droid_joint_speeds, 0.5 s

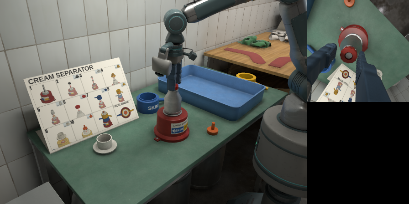R joints -37 22 91 -1 66 27, 476 330 227, 1 0 -100, -16 99 0, 50. Torso joints 103. Base. Camera 36 1102 637, 50 -73 -47, -83 -56 0

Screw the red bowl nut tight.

[0.02, -0.10, 0.15, 0.01, -0.05, -2.19, 0.45, 0.000, 0.000, 0.000, 0.000]
